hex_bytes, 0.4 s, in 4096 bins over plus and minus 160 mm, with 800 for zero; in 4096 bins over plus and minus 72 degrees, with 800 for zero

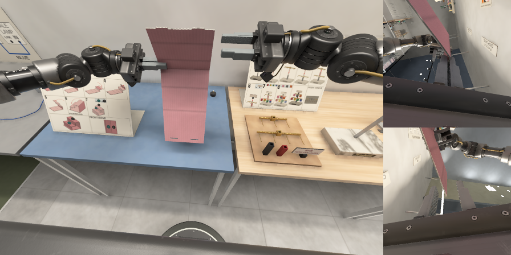R 85 140 382, -100 0 8, -7 36 -93, 36. L -89 217 444, 100 0 -8, 7 -43 90, 2. Base. Camera 1401, 0 76 65, 100 0 0

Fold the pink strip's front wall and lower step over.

74379D9E57F78067C4C06800800800800800800FFF800800800
